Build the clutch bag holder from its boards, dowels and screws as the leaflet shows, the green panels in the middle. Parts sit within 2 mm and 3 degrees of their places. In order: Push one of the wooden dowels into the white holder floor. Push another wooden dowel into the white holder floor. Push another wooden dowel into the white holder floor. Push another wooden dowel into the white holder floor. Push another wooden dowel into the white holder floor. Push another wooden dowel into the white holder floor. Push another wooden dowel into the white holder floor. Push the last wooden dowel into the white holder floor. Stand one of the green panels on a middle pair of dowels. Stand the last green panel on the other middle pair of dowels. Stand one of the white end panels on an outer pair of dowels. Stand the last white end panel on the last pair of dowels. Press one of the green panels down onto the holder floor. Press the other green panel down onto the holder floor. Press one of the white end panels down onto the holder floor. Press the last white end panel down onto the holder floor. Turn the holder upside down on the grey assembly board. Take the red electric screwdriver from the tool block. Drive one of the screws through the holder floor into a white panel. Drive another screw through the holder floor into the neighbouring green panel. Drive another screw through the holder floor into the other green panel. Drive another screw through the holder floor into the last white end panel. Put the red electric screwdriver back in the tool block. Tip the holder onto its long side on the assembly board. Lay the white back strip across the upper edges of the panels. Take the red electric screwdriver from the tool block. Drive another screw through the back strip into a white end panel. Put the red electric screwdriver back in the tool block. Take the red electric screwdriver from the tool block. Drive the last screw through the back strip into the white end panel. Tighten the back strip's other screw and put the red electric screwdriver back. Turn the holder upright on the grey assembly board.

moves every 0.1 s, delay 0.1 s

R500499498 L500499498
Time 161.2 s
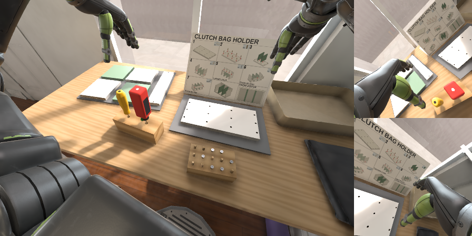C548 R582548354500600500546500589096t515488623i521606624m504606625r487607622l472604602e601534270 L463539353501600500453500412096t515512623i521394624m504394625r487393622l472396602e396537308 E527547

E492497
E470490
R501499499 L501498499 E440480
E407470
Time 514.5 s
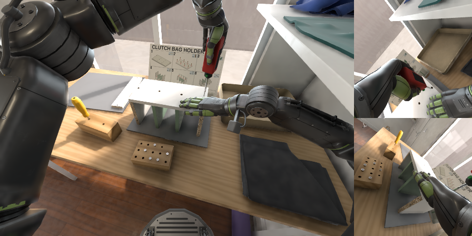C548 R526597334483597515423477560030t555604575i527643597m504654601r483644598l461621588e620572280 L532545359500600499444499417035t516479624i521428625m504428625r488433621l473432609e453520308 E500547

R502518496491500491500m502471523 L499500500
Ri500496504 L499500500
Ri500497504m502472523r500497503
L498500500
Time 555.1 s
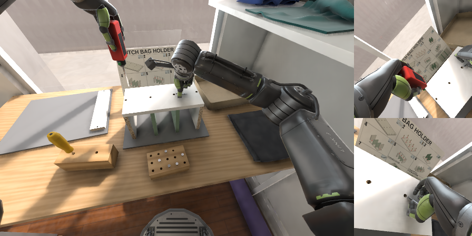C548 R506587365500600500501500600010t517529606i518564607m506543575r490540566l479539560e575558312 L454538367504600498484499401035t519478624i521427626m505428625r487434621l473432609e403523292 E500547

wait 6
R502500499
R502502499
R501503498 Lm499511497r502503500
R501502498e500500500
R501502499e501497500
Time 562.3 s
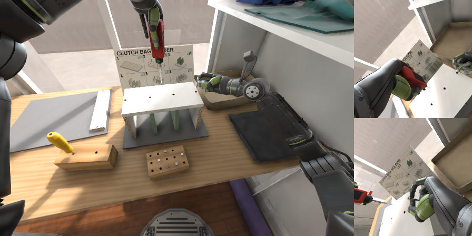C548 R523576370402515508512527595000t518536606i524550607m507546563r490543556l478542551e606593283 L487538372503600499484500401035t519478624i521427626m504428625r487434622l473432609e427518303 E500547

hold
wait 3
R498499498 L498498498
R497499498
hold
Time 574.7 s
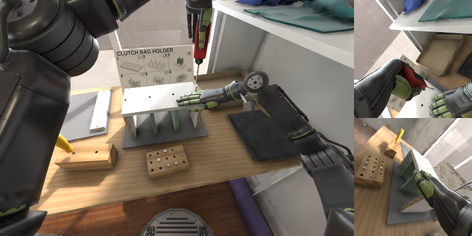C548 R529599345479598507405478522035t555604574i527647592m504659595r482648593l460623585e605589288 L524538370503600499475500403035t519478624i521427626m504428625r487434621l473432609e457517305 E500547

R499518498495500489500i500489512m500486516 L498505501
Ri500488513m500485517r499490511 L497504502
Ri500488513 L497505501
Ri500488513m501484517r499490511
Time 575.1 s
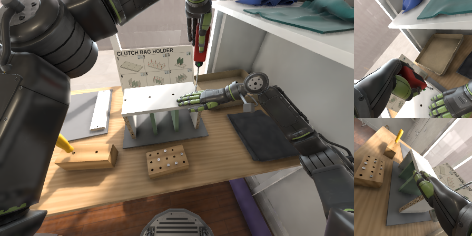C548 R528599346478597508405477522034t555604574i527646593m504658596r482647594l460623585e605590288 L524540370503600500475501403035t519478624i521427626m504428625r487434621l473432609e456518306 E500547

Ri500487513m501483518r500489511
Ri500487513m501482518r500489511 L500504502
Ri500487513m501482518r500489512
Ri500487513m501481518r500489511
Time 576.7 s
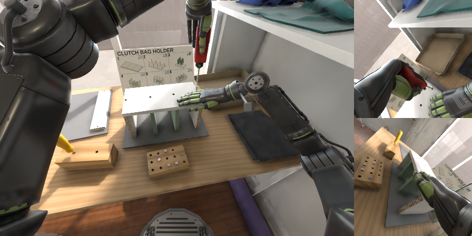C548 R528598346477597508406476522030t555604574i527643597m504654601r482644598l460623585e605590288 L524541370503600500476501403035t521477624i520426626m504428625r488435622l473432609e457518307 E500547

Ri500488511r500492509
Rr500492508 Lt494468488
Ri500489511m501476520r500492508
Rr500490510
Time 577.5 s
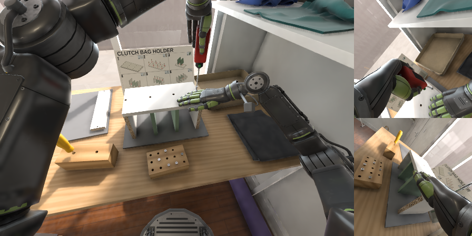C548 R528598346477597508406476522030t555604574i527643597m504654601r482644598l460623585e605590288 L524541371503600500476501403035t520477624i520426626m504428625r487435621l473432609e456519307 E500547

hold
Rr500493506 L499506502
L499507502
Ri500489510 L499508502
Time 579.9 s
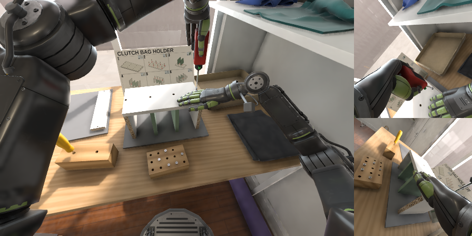C547 R528598346477597508406476523030t555604574i527643597m504654601r482644598l460623585e605590288 L523543371504600500477501403034t522476623i520425626m504428625r488435621l473432609e455520308 E500547

L499507502
Ri500491509r500496504 L499507502
L499508502t491456479r500502499
hold
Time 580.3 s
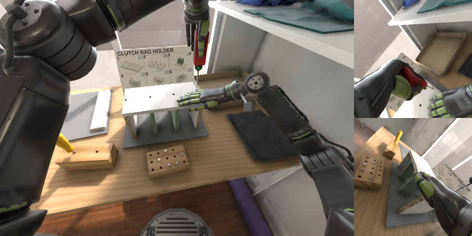C547 R528598346477597508406476523030t555604574i527643597m504654601r482644598l460623585e605590288 L523544371504600500477501403034t522476623i520425626m504429625r488436621l473432609e455520308 E500547

Ri500491509m502471523 L499508501
hold
L499508502t490456479r501503499
Ri500491508 L499508502
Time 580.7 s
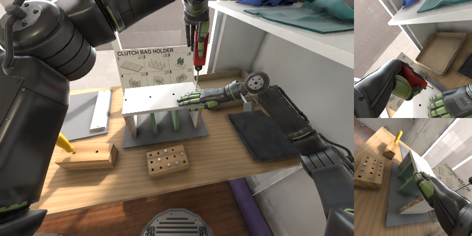C547 R528598346477597508406476523030t555604574i527643597m504654601r482645598l460623585e605590288 L523544371504600500477501403034t522476623i520425626m504429625r487436621l473432609e454520308 E500547

L499508502
Rm502472523 L498509502
hold
L499509502
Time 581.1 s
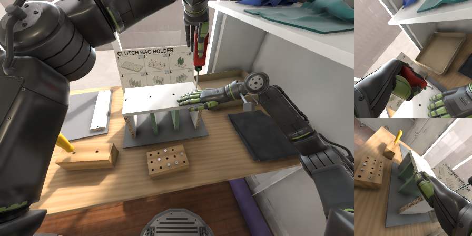C547 R528598346477597508406476523030t555604574i527643596m504655600r482645597l460623585e605590288 L523545371504600500477501403034t522476623i519425626m504429625r487436621l473432609e454520308 E500547

Ri499492509
L499509502
Ri499491510m502471524 L499509502
R502522498 L499509502
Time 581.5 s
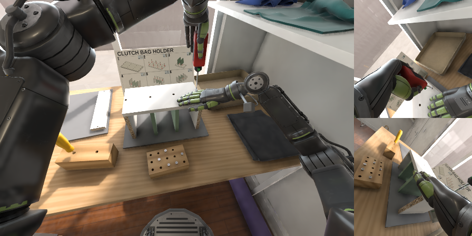C547 R528598346477597508406476523031t555604574i527644596m504655600r482645597l460623585e605590288 L523545371504600500478501403034t522476623i519425626m504429625r487436621l473432609e454520308 E500547

Ri500490510m502470524 L499510502
Lr501501500
L499510502
Rm502470524 L499510502
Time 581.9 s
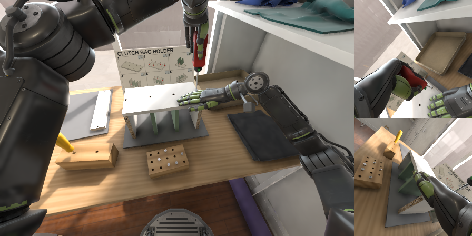C547 R528598346477597508406476523031t555604574i527644597m504655600r482645597l460623585e606590288 L523545371504600500478501402034t523476623i519425626m504429625r488436621l473432609e454521308 E500547

L499510503
Rr501496505 L499510503r501499500e497501501
L499511502
Lt489457479r501501500
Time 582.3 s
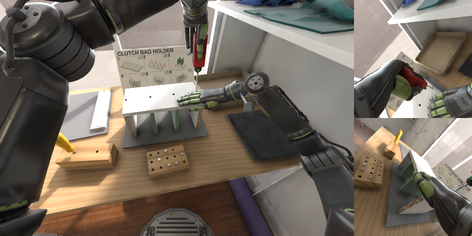C547 R528598346477597508406476523031t555604574i527644597m504655600r482645597l460623585e605590288 L523546371504600500478501403034t522476623i519425626m504429625r488436621l473432609e453520308 E500547

L499512502
hold
L499513503t499457480m500514495r500501499
Rr500496504
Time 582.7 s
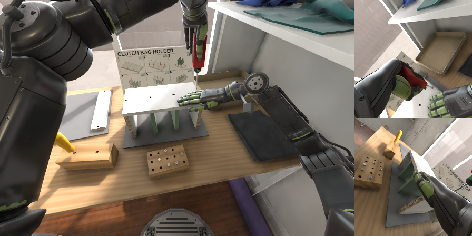C547 R528598346477597508406476523031t555604574i527644597m504655600r482645597l460623585e606590288 L523546371504600500478501403034t522476623i519426626m504429625r488436622l473432609e453520309 E500547

hold
L500514503t495457481m501512496r500502500
Ri500490510
Rr501496505 L500514502
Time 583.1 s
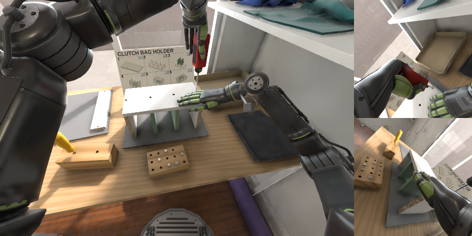C547 R528598346477597508406476523031t555604574i527644597m504655600r482645597l460623585e606590288 L522546371505600501478502402029t536474622i517426625m503435623r488438621l473432609e453521309 E500547

L500514502t487459482r500497501
L500515502
hold
L500515503
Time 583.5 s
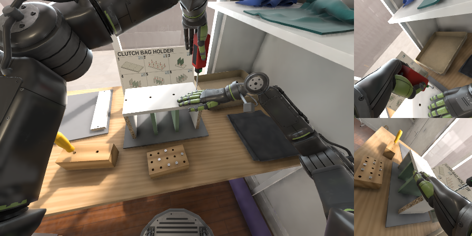C547 R529598346477597508406476523030t555604574i527644597m504655600r482645598l460623585e606590288 L522547371504600501478502402028t537474622i517426625m503435623r488436621l473432609e452521309 E500547

L500515503r500501499
L500515502
L500515502r500502499
Ri501490510r501495504 L500515502r500503499
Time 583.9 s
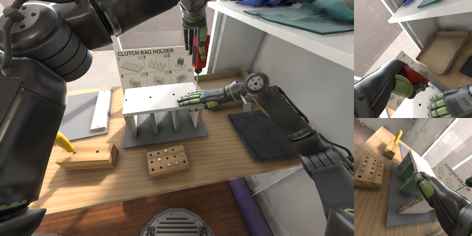C547 R529598346477597508406476523031t555604574i527644597m504655600r482645598l460623585e606590288 L522547371504600501479502402028t537474622i517427625m503435623r488436621l473432609e452521309 E500547

L500515502
Rr501496503 L500515502r500501500
Rr501496505 L501515502r500498501
Rr500497503 L501515502
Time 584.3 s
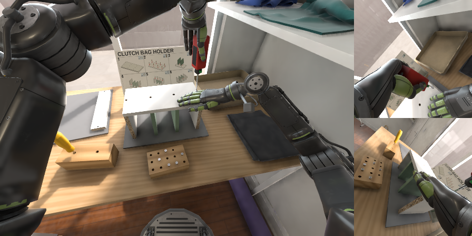C547 R529598346477597508406476523031t555604574i527644597m504655600r482644597l460623585e606590288 L522548371504600501479502402028t537474622i517427625m503435623r488439620l473432609e452521309 E500547

Rr500496504 L500515502
L500516502
Rr501497504
hold
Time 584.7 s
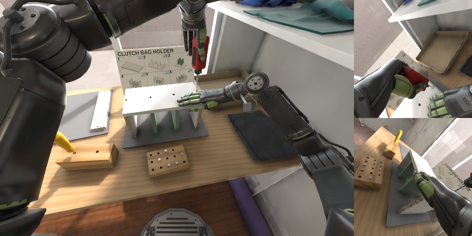C547 R529598346477597508406476523031t555604574i527644597m504655600r482645597l460623585e606590288 L522548372504600501479502402028t538474622i517427625m503436623r488437621l473432609e452521309 E500547

Rr501496505 L501516503
Ri500489510
L500516502
hold
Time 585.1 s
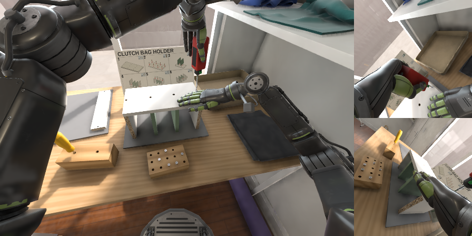C547 R529598346477597508406476523030t555604574i527643597m504655600r483645597l460623585e606590288 L522549372504600501479502402027t538474622i517427625m503436623r488437621l473432609e452521309 E500547

Rm503470523 L500516502
L501516502
Rr500496504 L501516502
Ri500489510 L501516502
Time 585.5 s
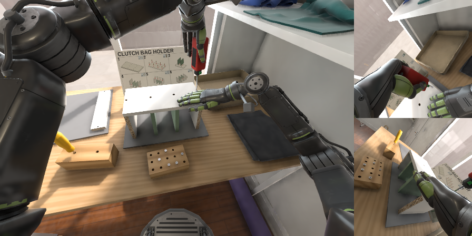C547 R528598346477597508406476523030t555604574i527643597m504654601r483645598l460623585e606590288 L521549372505600501480502402027t539474622i517427625m503436623r488437621l473432609e451522309 E500547

L500517502
Ri501490510
hold
hold
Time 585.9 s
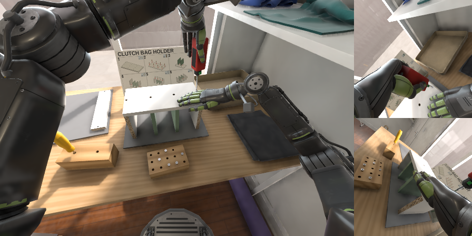C547 R528598346477597508406476523030t555604574i527643597m504654601r482644598l460623585e606590288 L521549372505600501479502402027t539474622i517427625m503436623r488437621l473432609e451522310 E500547

Ri500490510r500497504
hold
Rr500497504
Rr500498503
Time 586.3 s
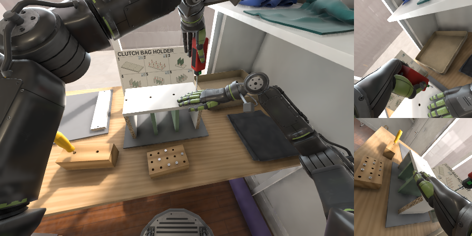C547 R528598346477597508406476523030t555604574i527643597m504654601r482645598l460623585e606590288 L521549372505600501479502402027t539474621i517427625m503436623r488437621l473432609e451522310 E500547

Rr500498502 L502517502
Rr500497503 L503517502
Ri500490510m502471523r500498502 L505517502
L506518502
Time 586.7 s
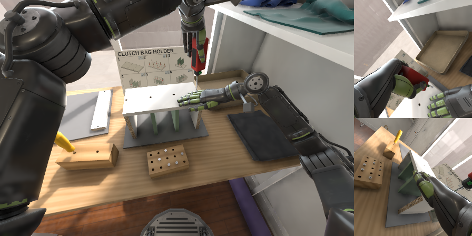C547 R529598346477597508406476523030t555604574i527643597m504654601r482645598l460623585e606590288 L521549372504600501480502402026t539473621i517427625m503437623r488437621l473432609e452522310 E500547

L507518502
Ri501491509 L506518502
Rm503471523r501498502
hold
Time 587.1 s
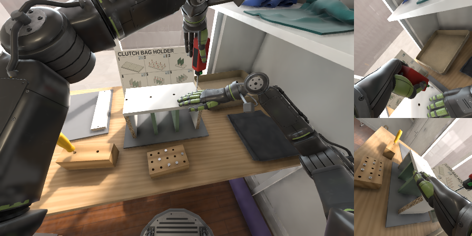C547 R529598346477597508406476523030t555604574i527643597m504654601r482645598l460623585e606590289 L523549372503600501480501402027t538474622i517427625m503436623r488437621l473432609e454522310 E500547

hold
Rm503471523
Rr501497503
hold
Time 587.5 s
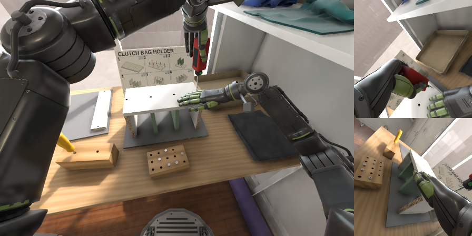C547 R529598346477597508406476523030t555604574i527643597m504654601r482645597l460623585e606590289 L523549372503600501480501402027t539473621i516427625m503436623r488437621l473432609e454522310 E500547

hold
L505509501498496500500t484462484i504526492m501505498
L507501501498488500500t483465486i504524493m501504498
L506499501499491500500t484467488i503523494
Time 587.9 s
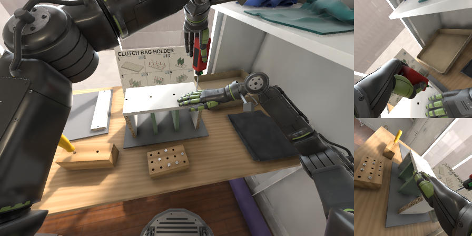C547 R529598346477597508406476523030t555604574i527643597m505654600r483645597l460623585e606590288 L524549371503600499491500400029t536474622i517426625m503434623r488437621l473432609e458521308 E500547

Rr500497503 Lt486468488i503523494m501505498
Rr499497503 L499499501t487469489i503522495
L499498501t488470489r500499500
Ri499490509r499497504 L500496501t488470490
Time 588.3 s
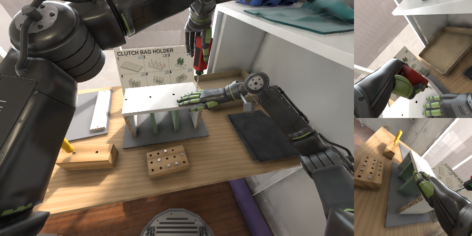C548 R528598346477597508406476523030t555604574i528644597m505655600r483645597l460623585e606590287 L524549371502600499494499400030t535475622i518426625m504434624r488437621l473432609e459520307 E500547

Rm501471523r499496504 L500493501t488471490i502521495
Rr499497504 L499485500t489471490r500501500
Ri498490510 L498475499
Ri498491510r498497504 L491468491501504499500
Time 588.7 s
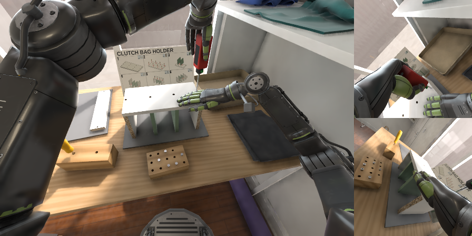C548 R528598346477597508406476522030t555604574i527643596m505655600r483645597l460623585e605590287 L524543371503600499493500400033t529476623i518425625m504431625r488437621l473432609e460518306 E500547

Ri498490510 L484474482501507500500t497470489i502521495r500499500e476484494
Rr499497503 L475482472501508500500e459484495
Rr499496504 L470491464500508500500t499470489i501521495
Rr499497503 L469501460500507500500t500470489r500501500
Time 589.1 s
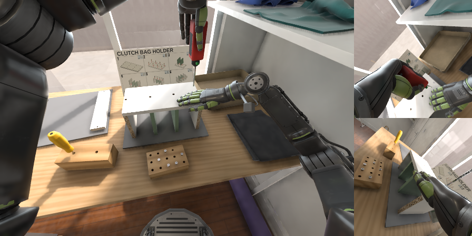C548 R528598346477597508406476523030t555604574i527643597m504655600r482645597l460623585e605590288 L515536359502600501482502402033t530476623i520425626m504430625r488436621l473432609e443513304 E500547

Ri499490510r499497503 L471511459499507501500
L474518459499507501500t500471489i500521495
L475524461499506500500e458508491
L477529463499505500500t499471489r500499500e462510491
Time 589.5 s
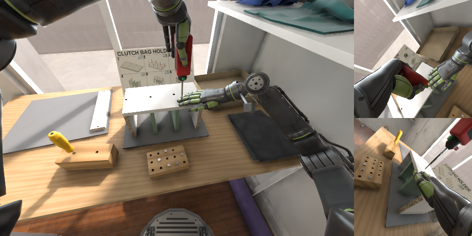C548 R528598346477597508406476523031t555604574i527644596m504655600r482645597l460623585e606590288 L503543341502600502473502404031t534475623i518426625m504432624r488437621l473432609e423515301 E500547

Ri499490511 L479532465499505500500e467512492
L481535467499505500500
L483537468499505500500
Ri499491510r500497504 L485539470499505501500t497472490i501519495m500506498r500501500
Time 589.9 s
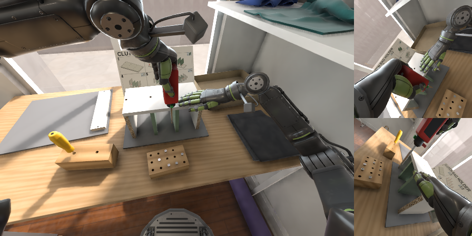C548 R529598346477597508406476523031t555604574i527644597m504655600r482645597l460623585e606590288 L495559326502600502466502406030t535475622i518426625m504433624r488436621l473432609e409522298 E500547

Ri500490510 L487538473499505501500
L490533479499505500500
Rr500497503 L493526486499504500500e488510496
Ri500491509 L496514493i501519496r500499500e495505498
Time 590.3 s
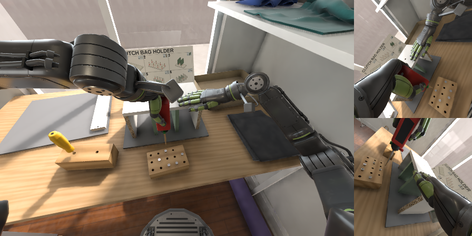C547 R529598346477597508406476523031t555604574i527644597m504655600r482645597l460623585e606590288 L490572317501600501460502409030t536475622i518426625m504434624r488437621l473432609e403528296 E500547

Le498501499
Rr500497503
Ri499490509
Lr500501500
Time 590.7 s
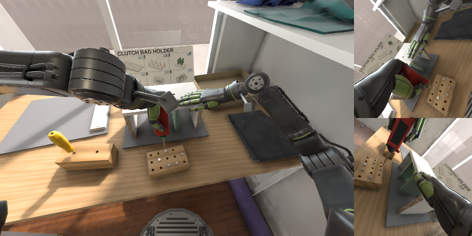C548 R529598346477597508406476523031t555604574i527644597m504655600r482645597l460623585e606590288 L490574316501600501459501409030t536475622i517426625m504434624r488436621l473432609e402528296 E500547

Ri499489510
Rm502470524 L501500502
Rr500497504 L502500504
Ri499489510 L502500504r500499500
Ri499489511
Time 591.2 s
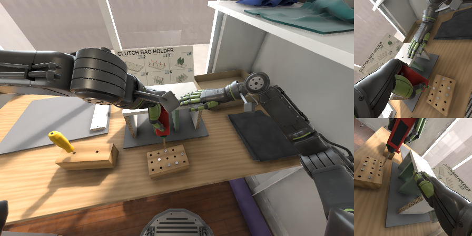C548 R529598346477597508406476523030t555604574i527643597m504655600r482645597l460623585e606590288 L490575316501600501459501409030t536475622i517426625m504434624r488437621l473432609e403529296 E500547

Ri499488511r500497503
hold
Ri499489511 Li501518496r500501500
Ri499488511r500497503 L500502501
L500507499
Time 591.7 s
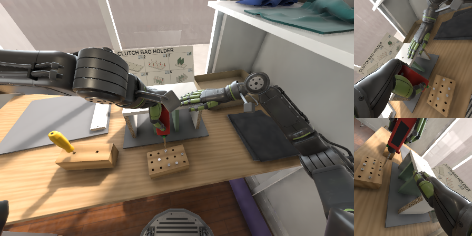C548 R529598346477597508406476523030t555604574i527643597m504654600r482645597l460623585e606590288 L490575316501600501459501409030t536475622i517426625m504434624r488437621l473432609e403529296 E500547

Ri500489511 L500509499
Ri499488511 L499508500m500505498r500499500
L499507502
Ri499489511 L499506503
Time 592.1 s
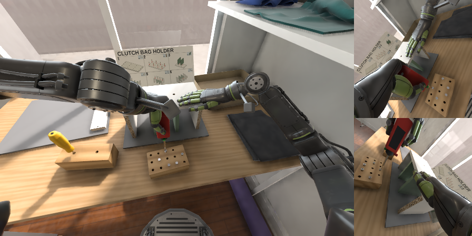C548 R529598346477597508406476523030t555604574i527643597m504654601r482645597l460623585e606590288 L490579316501600501459501409030t536475622i517426625m503434624r488437621l473432609e403530297 E500547

Ri499488512 L499506503
L499508502500500500500r500501500
Ri500489511 L499509501
L499509501
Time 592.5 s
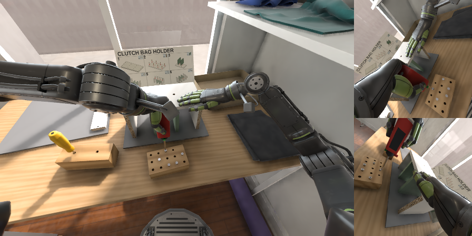C547 R529598346477597508406476523030t555604574i526643597m504654601r482645597l460623585e606590288 L490579317502600502459503409029t536475622i517427625m503434623r488437621l473432609e402532298 E500547

hold
Lr500499500
L499506501
L499502500
